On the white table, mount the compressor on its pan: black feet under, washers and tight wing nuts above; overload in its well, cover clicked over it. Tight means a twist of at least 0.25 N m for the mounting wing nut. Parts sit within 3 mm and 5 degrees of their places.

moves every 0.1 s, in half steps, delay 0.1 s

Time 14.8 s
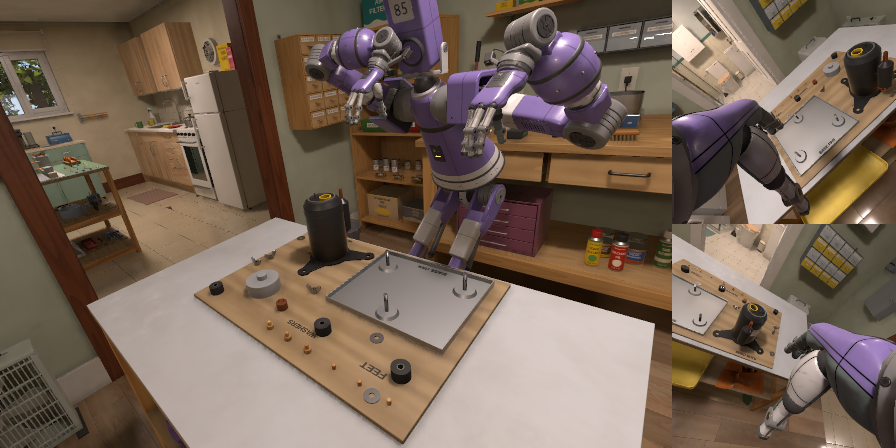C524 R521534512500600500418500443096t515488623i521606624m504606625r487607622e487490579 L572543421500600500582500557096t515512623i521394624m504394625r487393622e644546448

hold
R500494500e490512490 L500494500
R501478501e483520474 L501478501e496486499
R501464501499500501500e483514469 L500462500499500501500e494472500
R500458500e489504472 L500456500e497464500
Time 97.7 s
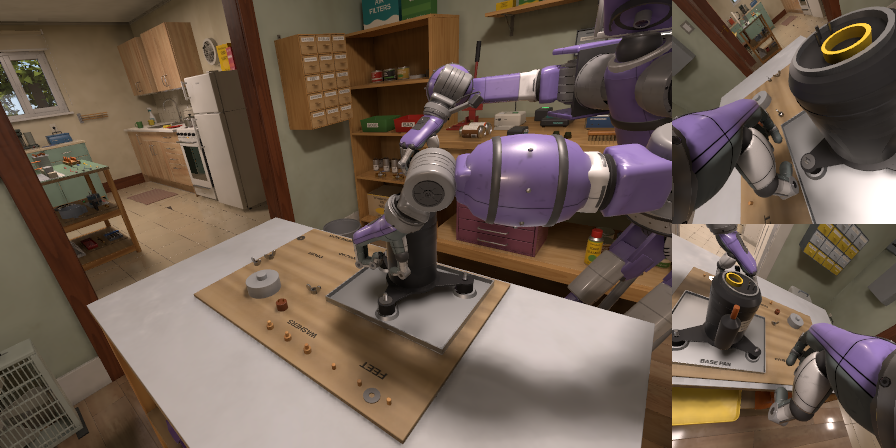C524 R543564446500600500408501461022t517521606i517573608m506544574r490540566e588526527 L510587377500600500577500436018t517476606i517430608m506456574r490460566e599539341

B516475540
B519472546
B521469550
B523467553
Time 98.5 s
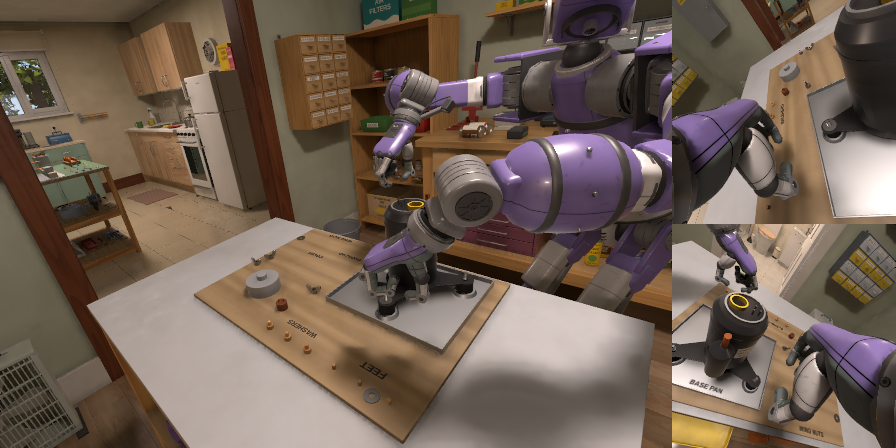C524 R526564431500600501422501437022t517521606i517573608m506544574r490540566e546526522 L513587357500600500592500460018t517476606i517430608m506456574r490460566e608539346

B526463562
B526464560
B526464560
B524465557
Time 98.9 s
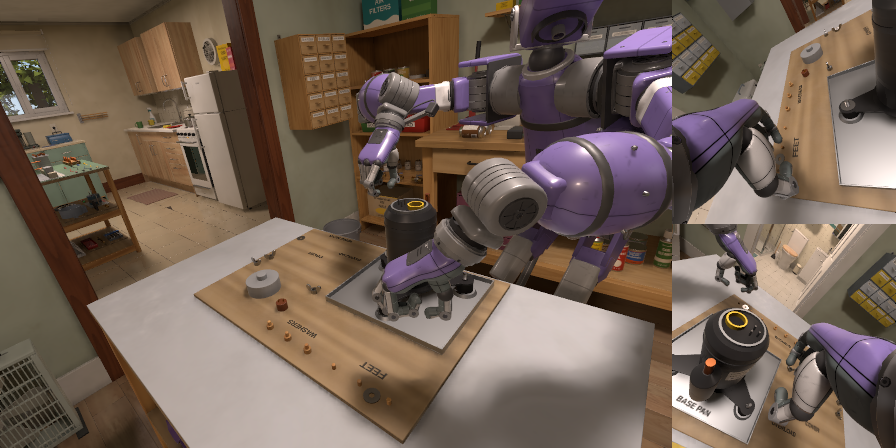C524 R517564420500600501435501424022t517521606i517573608m506544574r490540566e521526512 L518587344500600500597500477018t517476606i517430608m506456574r490460566e613539351

B523466555
B521468551
B520470548
B518473543
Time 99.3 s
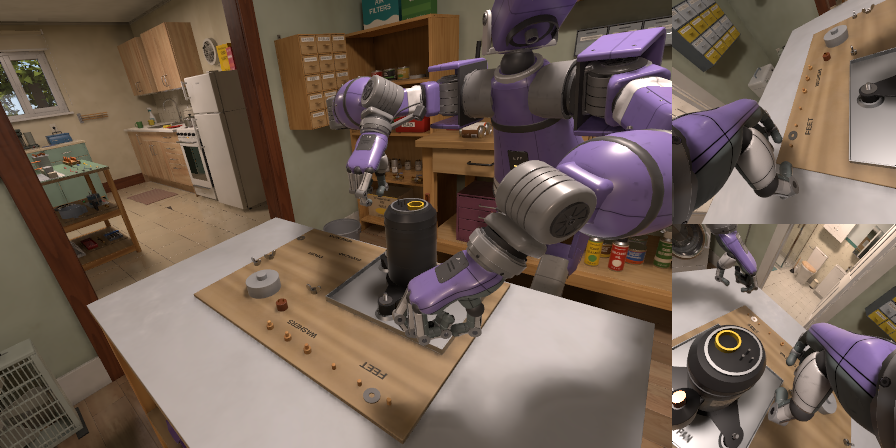C524 R511564408500600501448501414022t517521606i517573608m506544574r490540566e500526500 L525587333500600500600500493018t517476606i517430608m506456574r490460566e617539356

B516477538
B513480533
B510484526
B508488519
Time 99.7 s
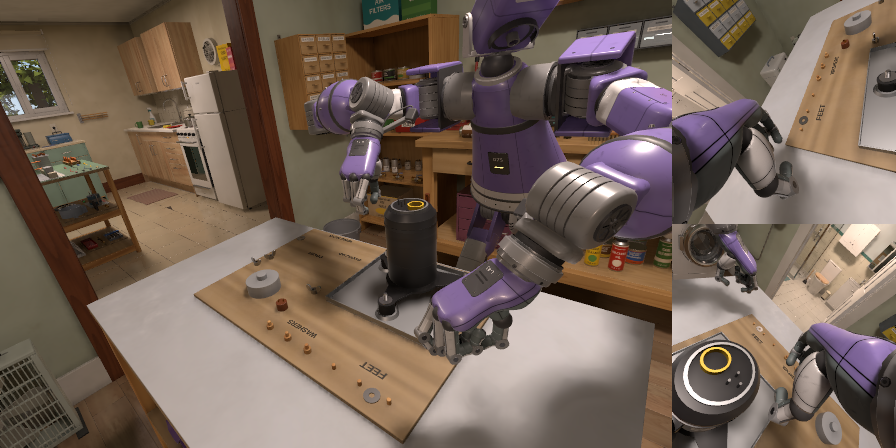C524 R508564399500600501459501409022t517521606i517573608m506544574r490540566e486526489 L530587326500600500600500505018t517476606i517430608m506456574r490460566e620539360

B505492512
B503496507
hold
hold
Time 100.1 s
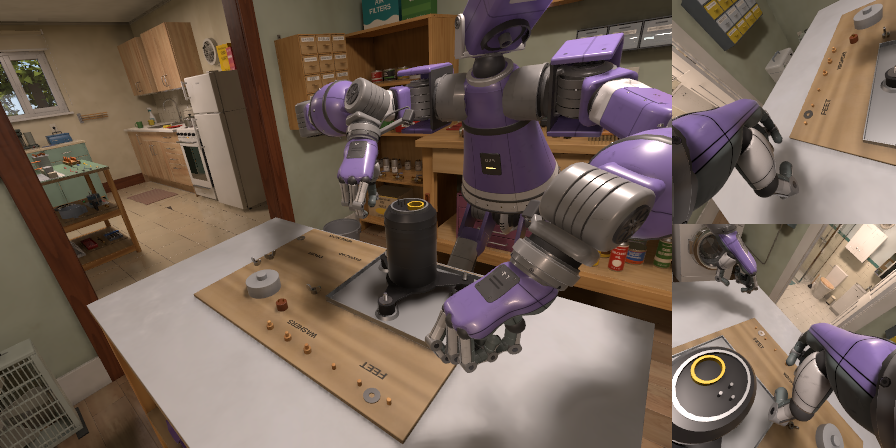C524 R507564396500600501463501407022t517521606i517573608m506544574r490540566e481526485 L532587324500600500600500509018t517476606i517430608m506456574r490460566e620539361

hold
hold
hold
E491500
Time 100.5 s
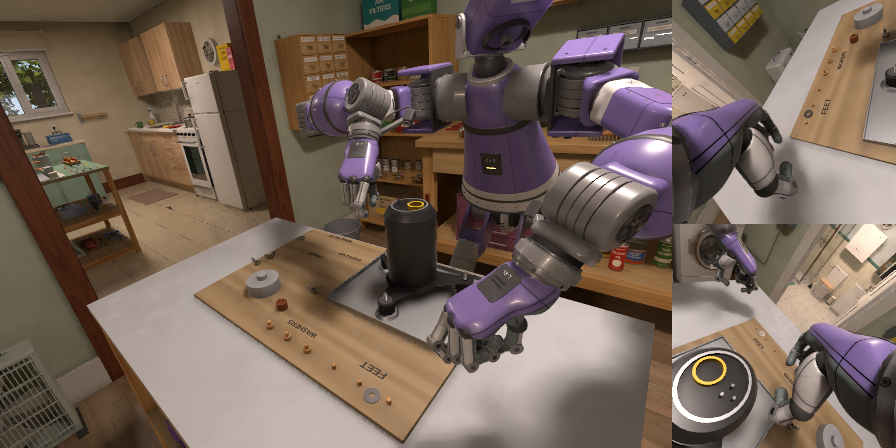C524 R507564396500600501463501407022t517521606i517573608m506544574r490540566e482526485 L533587324500600500600500509018t517476606i517430608m506456574r490460566e620539361

E469500
E437500
E404500
E375500
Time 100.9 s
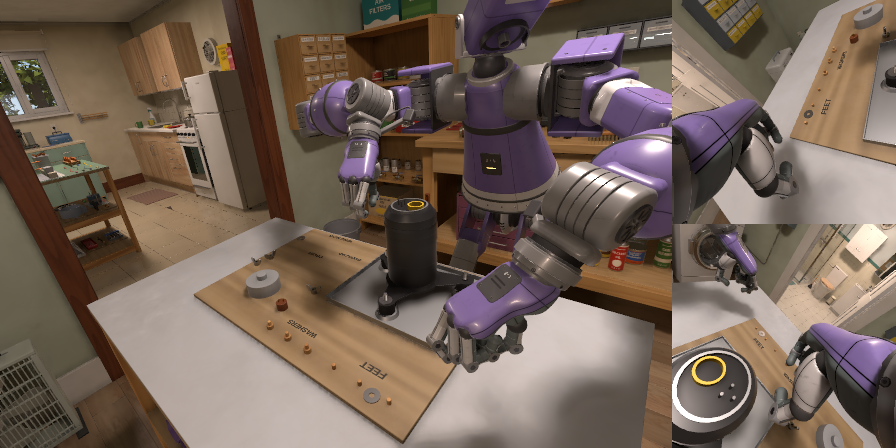C524 R507564396500600501463501407022t517521606i517573608m506544574r490540566e481526485 L533587324500600500600500509018t517476606i517430608m506456574r490460566e620539361

E356500
E346500
E346500
E358500
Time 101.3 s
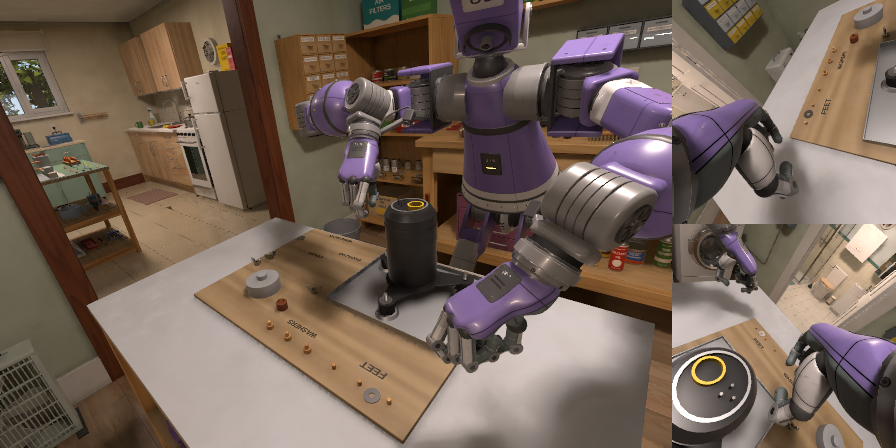C524 R507564396500600501463501407022t517521606i517573608m506544574r490540566e481526485 L533587324500600500600500509018t517476606i517430608m506456574r490460566e620539361

E381500
E412500
E448500
hold
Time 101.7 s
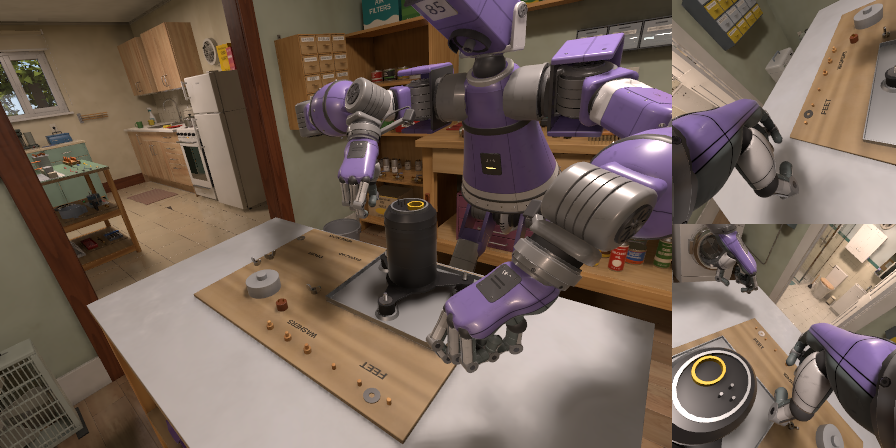C524 R507564396500600501463501407022t517521606i517573608m506544574r490540566e481526485 L533587324500600500600500509018t517476606i517430608m506456574r490460566e620539361

hold
hold
hold
hold
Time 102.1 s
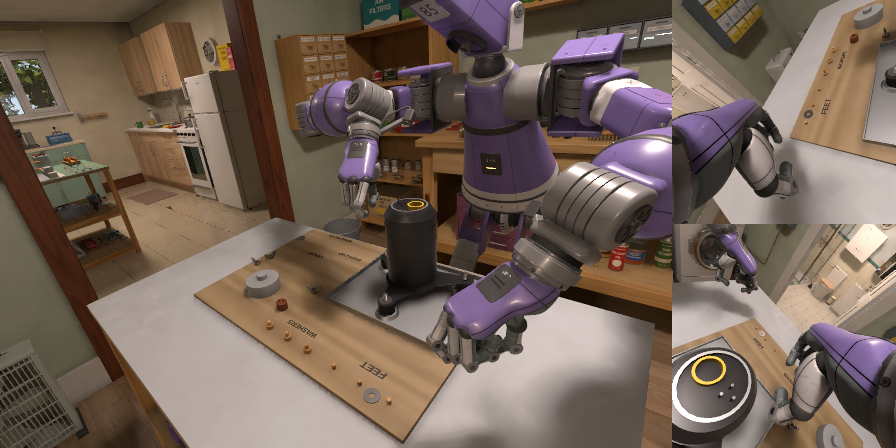C524 R507564396500600501463501407022t517521606i517573608m506544574r490540566e481526485 L533587324500600500600500509018t517476606i517430608m506456574r490460566e620539361

hold
R485510524500494500500
R469524550500488500500
R454534573500482500500
R448538585500480500500
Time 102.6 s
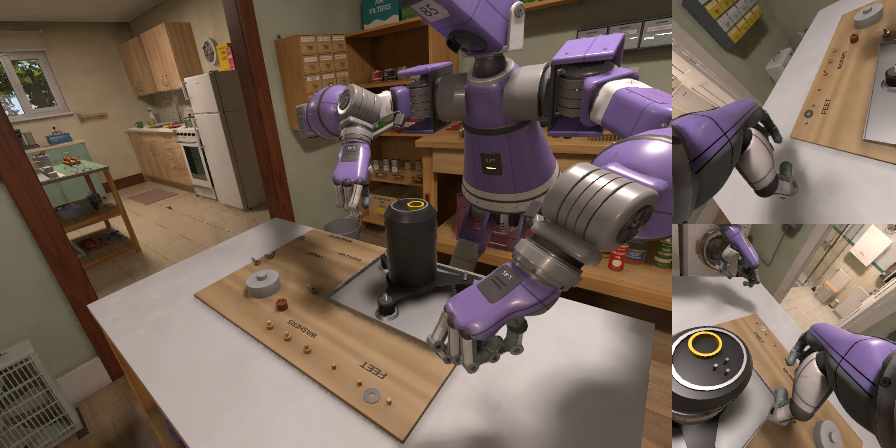C524 R503567402500600501468500405022t517521606i517573608m506544574r490540566e480528491 L533587324500600500600500509018t517476606i517430608m506456574r490460566e620539361

R444540590500480500500
R446540589500480500500
R446540589501478498500
R444540588501478498500
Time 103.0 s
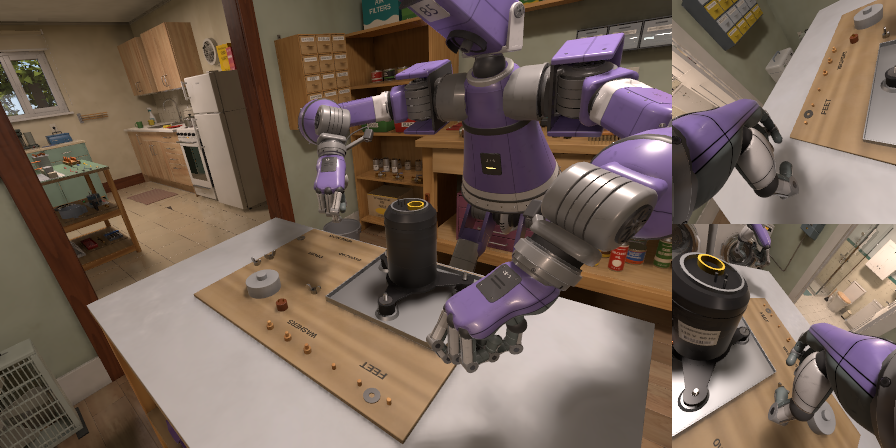C524 R491575421499600500483500401022t517521606i517573608m506544574r490540566e481532516 L533587324500600500600500509018t517476606i517430608m506456574r490460566e620539361

R444540590500478500500
R444542590500478500500
R444540588500478500500
R444540588500478500500
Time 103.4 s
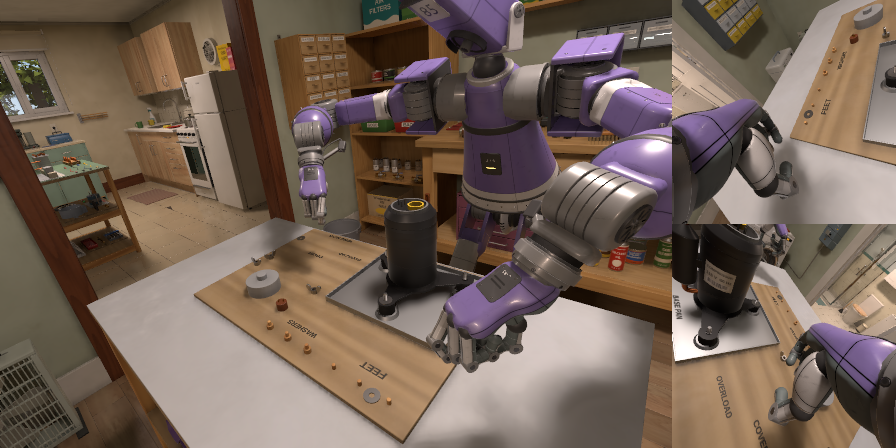C524 R479584440500600500499500400022t517521606i517573608m506544574r490540566e487531536 L533587324500600500600500509018t517476606i517430608m506456574r490460566e620539361

R444540588500478500500
R446542589502478501500
R446540589502478501500
R446540589500478500500
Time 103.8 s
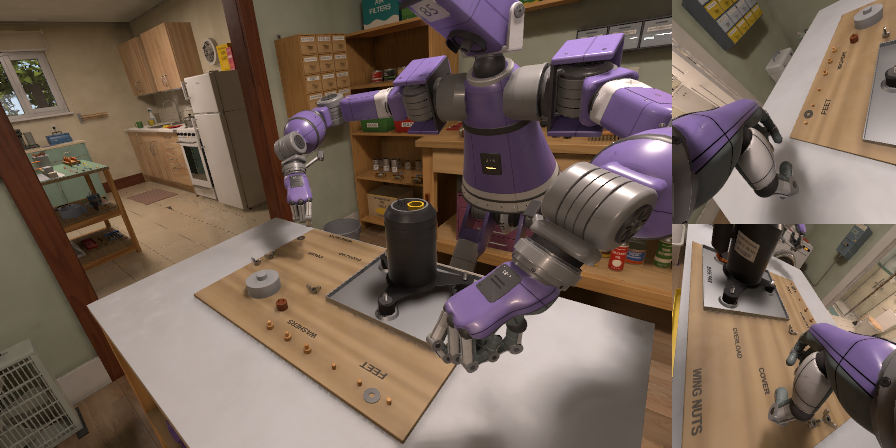C524 R468593460500600500514500401022t517521606i517573608m506544574r490540566e493529546 L533587324500600500600500509018t517476606i517430608m506456574r490460566e620539361

R448540585500478500500
R450540580500480500500
R466540553500486500500
R484538526501492503500
